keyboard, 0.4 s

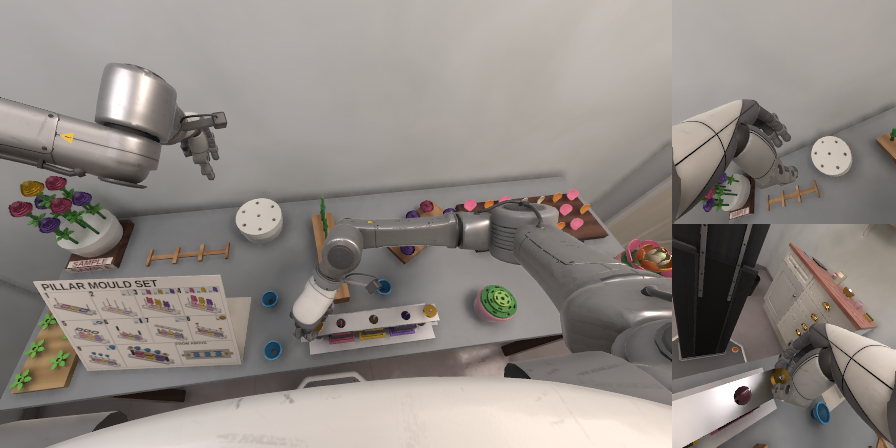R -45 672 171, 0 100 0, -67 0 -75, 21, tips 15 31 134, 26 68 136, 6 69 136, -11 47 60. L -265 403 431, 0 100 0, 28 1 -96, 40, tips 14 -23 134, 25 -79 136, 6 -79 135, -11 -43 71. Base. Head -6 55. Camera 786, 0 82 57, 100 0 0

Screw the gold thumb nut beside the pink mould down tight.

R> e14 x16 thumb 0 1 0
